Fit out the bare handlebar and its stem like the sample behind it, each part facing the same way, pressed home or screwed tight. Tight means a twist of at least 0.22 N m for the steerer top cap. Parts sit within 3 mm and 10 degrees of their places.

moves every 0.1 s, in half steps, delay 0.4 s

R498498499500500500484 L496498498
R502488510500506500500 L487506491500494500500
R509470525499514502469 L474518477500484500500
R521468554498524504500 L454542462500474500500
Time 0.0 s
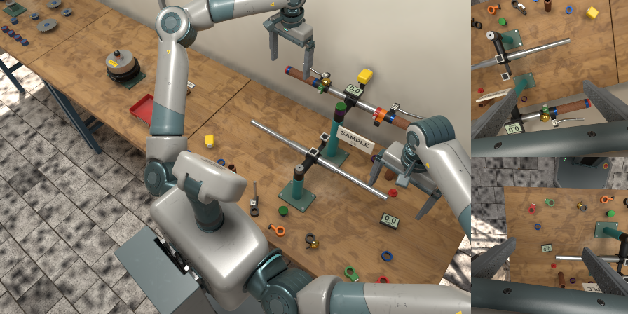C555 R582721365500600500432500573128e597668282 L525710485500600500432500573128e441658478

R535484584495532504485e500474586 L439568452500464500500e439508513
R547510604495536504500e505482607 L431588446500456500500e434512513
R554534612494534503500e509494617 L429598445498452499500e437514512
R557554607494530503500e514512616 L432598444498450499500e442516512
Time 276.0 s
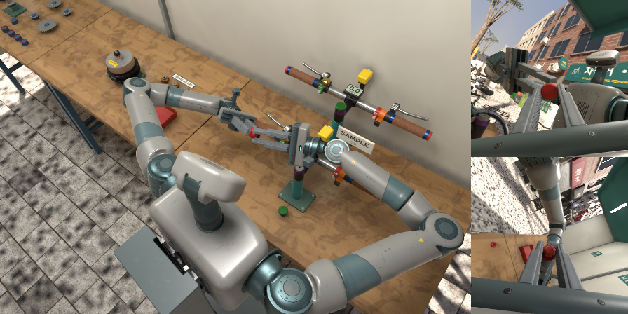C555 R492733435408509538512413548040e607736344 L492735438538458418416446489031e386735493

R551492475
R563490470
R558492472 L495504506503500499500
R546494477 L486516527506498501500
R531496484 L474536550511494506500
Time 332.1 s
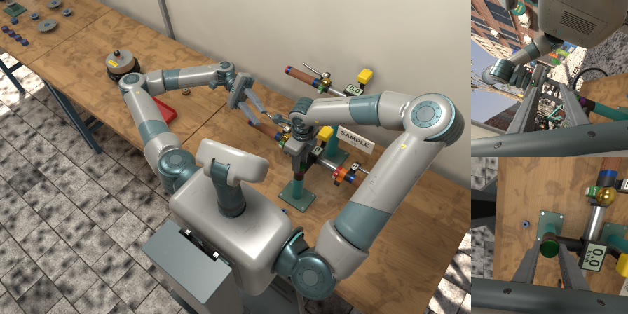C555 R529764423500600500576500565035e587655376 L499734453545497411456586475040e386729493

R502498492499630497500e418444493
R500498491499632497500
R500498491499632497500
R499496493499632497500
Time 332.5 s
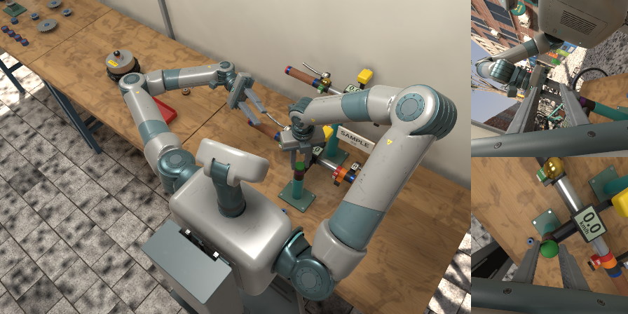C555 R529764423500600500600500493035e576645373 L499734453545497411456586475040e386729493

R499496493499630497500
R499496493499630497500
R499496493499630497500e432482501
R498496495499632497500e453490503
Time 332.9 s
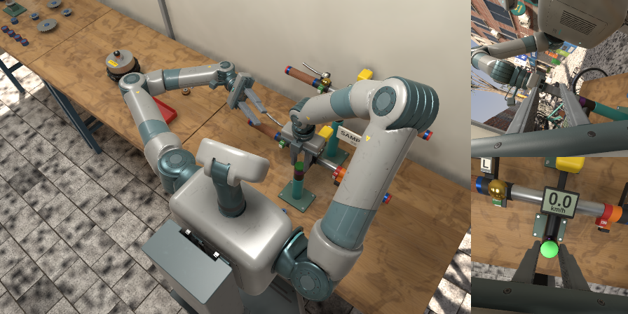C555 R530764423500600500566500425035e562636371 L499734453545497411456586475040e386729493

R498496495500632500500
R498496495500630500500
R498496495500614500500
R499496497500574500500
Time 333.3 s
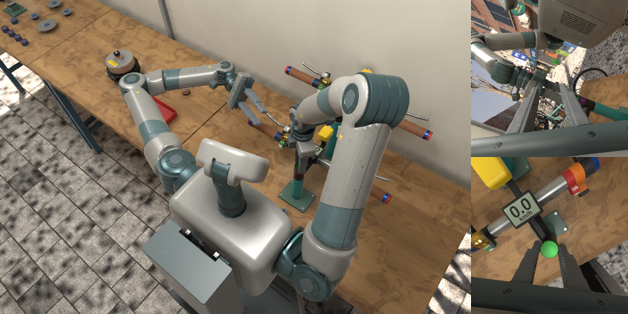C555 R530764423501600500496500400035e549632371 L499734453545497411456586475040e386730493

hold
R499496497
R499496497500502500500
hold
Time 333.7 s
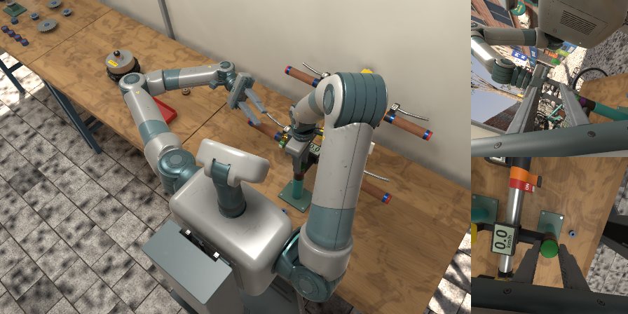C555 R530764422500600499430500428035e538630370 L499734453545497411456586475040e386729493

R499496497500500500511
hold
R499498497
hold
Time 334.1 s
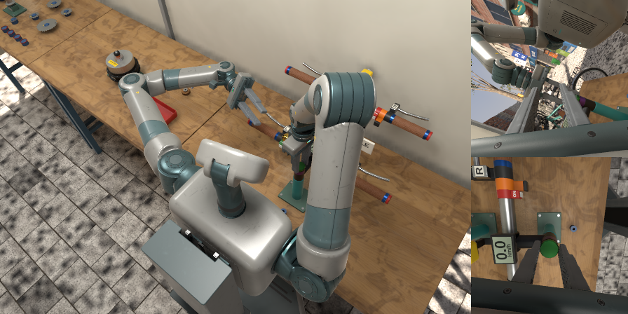C555 R530764422500600499424500435035e537630370 L499734453545498411456586475040e387729493

R502502496500496500500
R502500496500464500500
R500500496500420500500e561512505
R498498495500384500500e607526506
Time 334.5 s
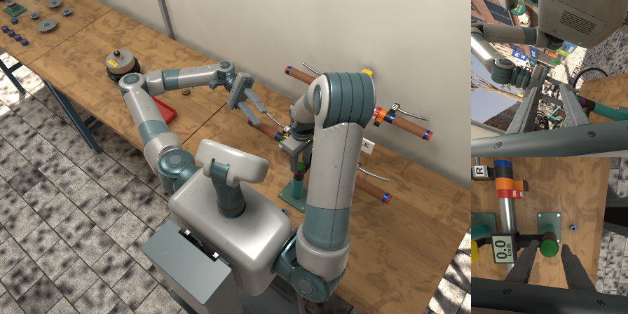C555 R529764423500600499424500435046e537630370 L499734453545498411456586475040e386729493

R502498496499368502500
R503498499499364502500
R503498499499362502500
R499498497502362501500
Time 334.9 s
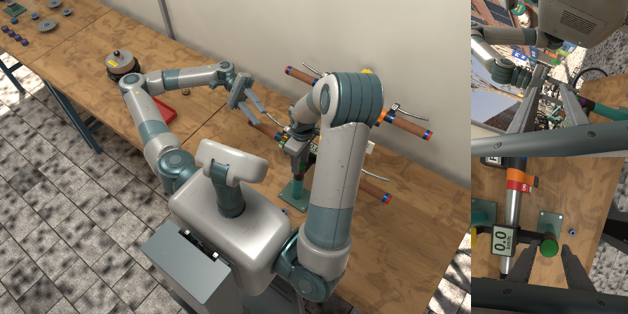C555 R529764422501600499453499412046e546631371 L499734453545497411456586475040e387729493

R499498497502362501500
R499500497500364500500
R501500498499364502500
R501500498499364502500
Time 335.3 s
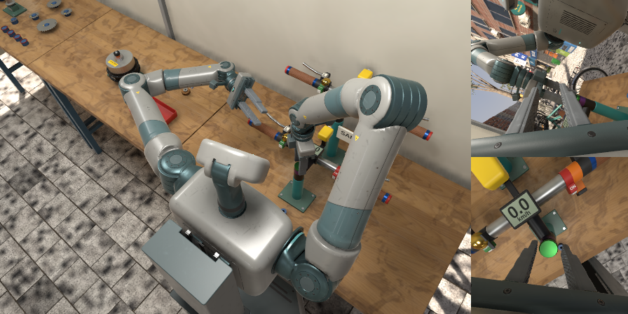C555 R530764422501600499533499406046e565638372 L499734453545498411456586475040e386729493

R501498498499362502500e572566517
R500498496500362500500
R497498496500362500500
R500498496499362502500e552564516
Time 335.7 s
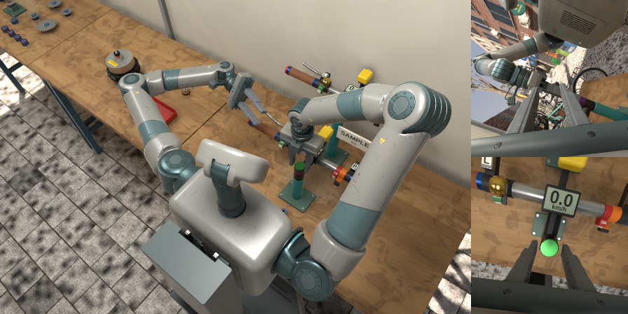C555 R529764423501600499591499459046e580649375 L499734453545498411456586475040e386729493

R500500496499362502500
R502500496499362502500
R499500497499362502500e538560518
R499498497499362502500
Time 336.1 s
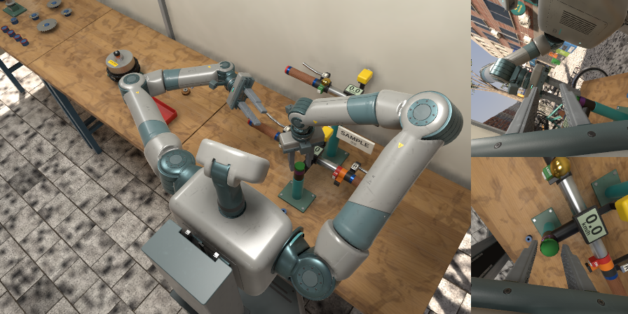C555 R529764422501600499592499539046e590659377 L499734453545498411456586475040e386729492

R499498497499362502500
R499500497500362500500e526556516
R501500498500362500500
R499498497500362500500e519550515
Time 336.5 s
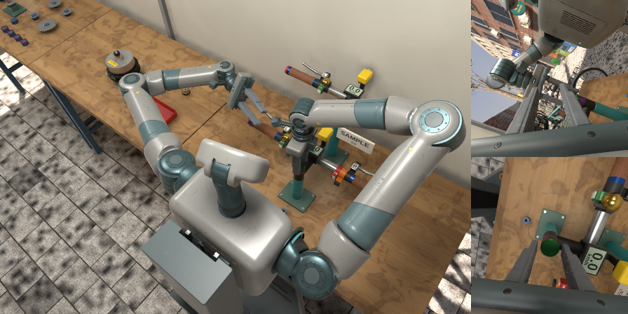C555 R529764422501600499534501594046e597669380 L499734453545498411456586475040e386729492

R500498496499362502500
R500498496499362502500e516550513
R502500496500366500500
R502500496500400500500
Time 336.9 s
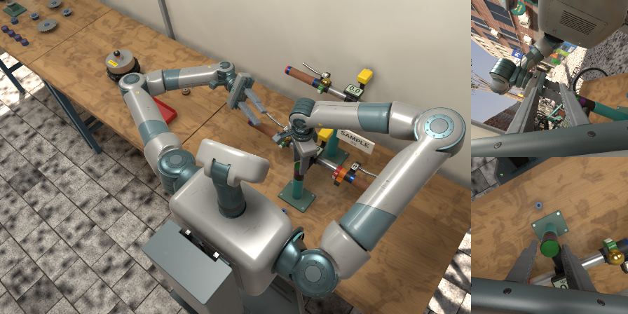C555 R529764423501600500455501589046e601678382 L499734453545498411456586475040e386729492

R499498497500444500500
R499498497500478500500
R499498497500494500495
hold
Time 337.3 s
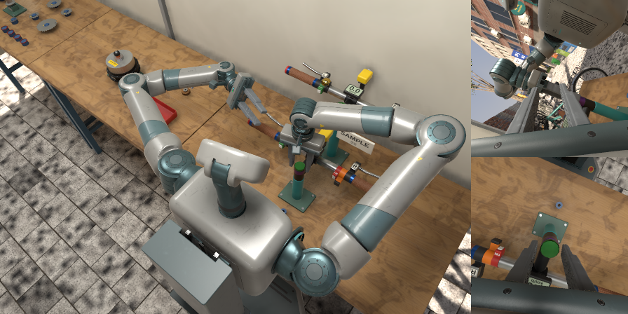C555 R530764422500600500406500533046e604686384 L499734453545498411456586475040e386730492

R500500496500500500495
hold
R502498496500500500495
hold
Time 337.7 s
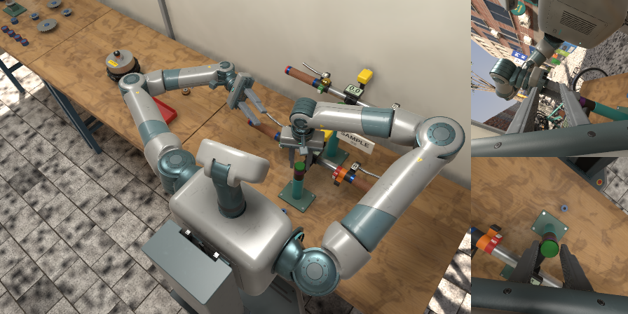C555 R529764423500600499403500524041e604687384 L499734453545498411456586475040e386729492

R502498496500504500495
R502498496501536498500
R502498496501576498500e492470494
R502498496501610498500
R502498496501624498500
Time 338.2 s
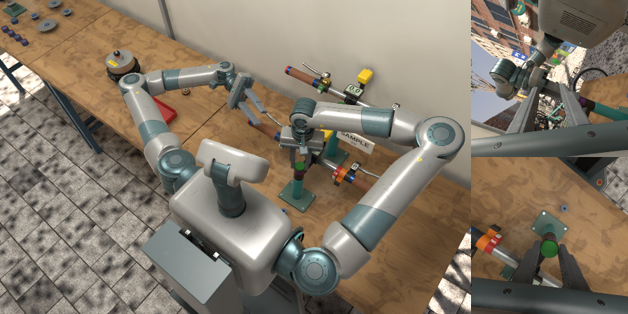C555 R529764423500600499403500524035e604687384 L499734453545497411456586475040e386730492

R502498496501630498500e482454491
R502498496501632498500
R502498496501632498500e477448488
R503498495501632498500
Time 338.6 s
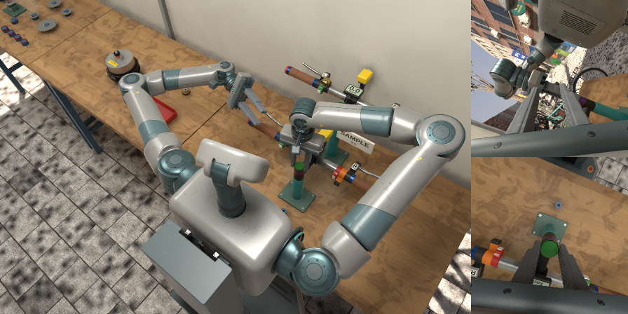C555 R529764423500600499422501563035e603682383 L499734453545497411456586475040e386729493

R503498495501632498500e472446488
R503498495501632498500
R503498495499632497500e465444489
R503498495499632497500
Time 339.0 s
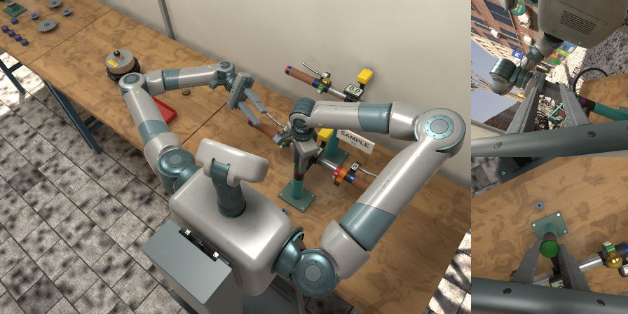C555 R529764423500600500487500599035e599674381 L499734453545497411456586475040e386729493

R504498493499632497500
R502498492501632498500e456442488
R502498492501632498504e449440489
R502498492499630497500e444438491
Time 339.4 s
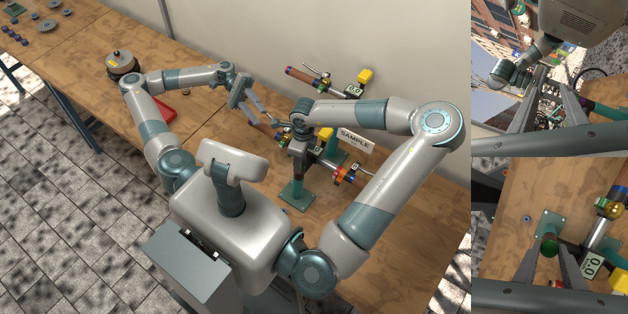C555 R529764423500600500560500580035e594665379 L499734453545497411456586475040e386730493

R502498492499632497500
R502498492499632497500
R500498491499632497500
R499498493499632497500
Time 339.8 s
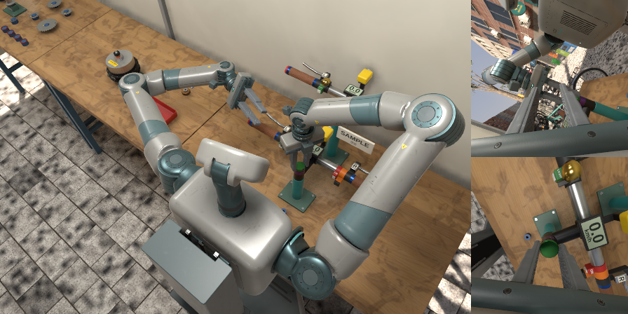C555 R529764423500600500599500515035e587655376 L499734453545497411456586475040e386729493

R499498493499632497500e418446493
R499498493498632499500
R499498493498632499500
R499498493498632499500
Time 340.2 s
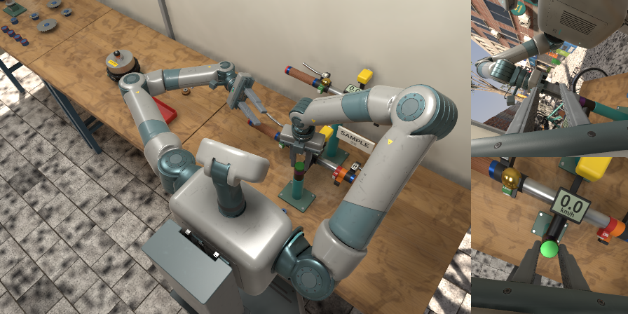C555 R530764423500600500581500442035e576645374 L499734453545497411456586475040e386729493

R499498493499632497500
R498498495499632497500
R498496495499630497500
R500496496501628498500
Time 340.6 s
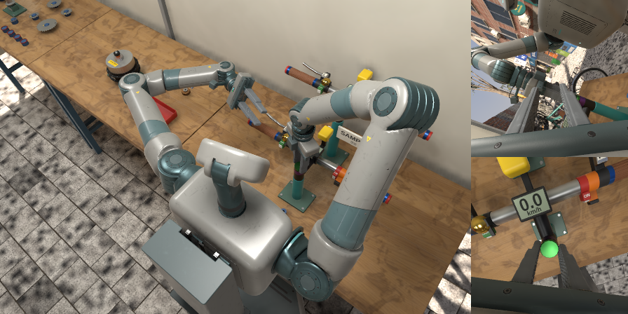C555 R530764423500600500518500402035e562637372 L499734453545497411456586475040e386729492

R500496496501596498500
R500496496501556498500
hold
hold
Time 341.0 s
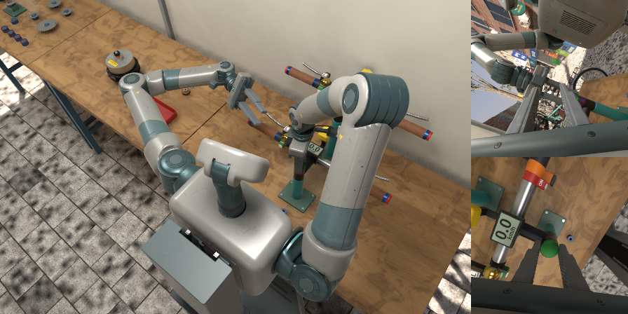C555 R530764423500600499445499417035e546631371 L499734453545497411456586475040e386729493

hold
R500496496501502498511
R500498496
R499498497500498500500
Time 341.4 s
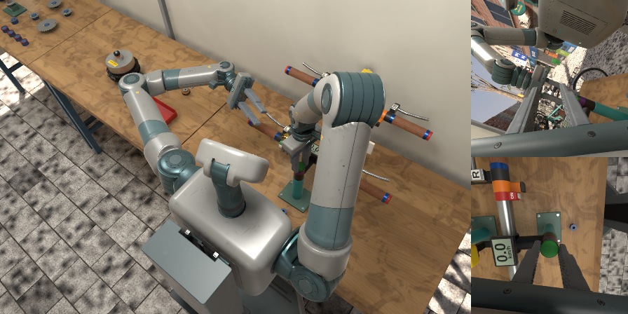C555 R529764423500600499420500439035e541630371 L499734453545497411456586475040e386729493

R499500497500464500500
R501500498499422502500
R501500498499388502500
R502500496499372502500
